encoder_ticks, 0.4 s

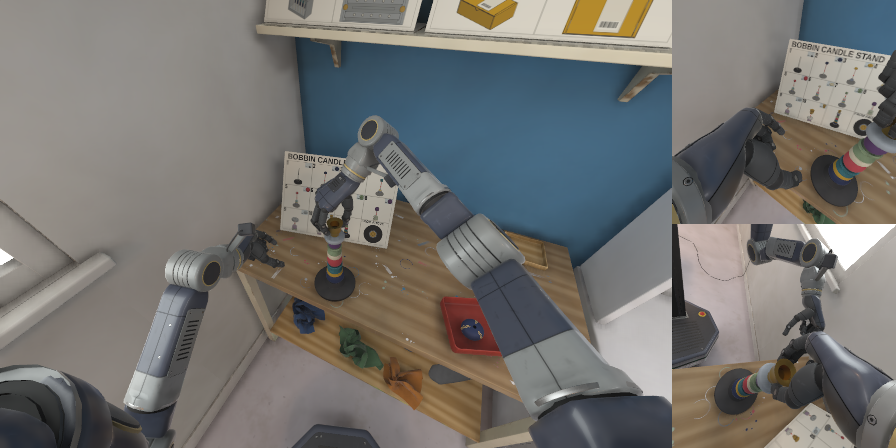R joints -7 82 -51 27 88 -100 -88, 556 56 263, 0 0 -100, -54 84 0, 31, tips 15 24 124, 23 70 125, 6 69 124, -10 40 64, -21 39 58. L joints 73 22 -69 114 28 -68 50, 511 206 196, 30 -56 -77, -88 -48 0, 43, tips 16 -7 125, 15 -87 126, 6 -44 74, -10 -40 66, -21 -38 59. Torso joints 602. Base. Camera 116 10 706, 71 7 -70, 10 -100 0
1964,2983,1473,2360,3054,911,1051,31,15,24,124,23,70,125,6,69,124,-10,40,64,-21,39,58,2883,2295,1258,3347,2365,1275,2612,43,16,-7,125,15,-87,126,6,-44,74,-10,-40,66,-21,-38,59,602,0,0,2048

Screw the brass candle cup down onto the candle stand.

2040,2918,1485,2545,3018,1001,1286,14,16,38,121,23,64,124,6,64,123,-10,40,60,-21,39,54,2884,2294,1258,3348,2365,1275,2611,43,16,-7,125,15,-87,126,6,-44,74,-10,-40,66,-21,-39,59,602,0,0,2048
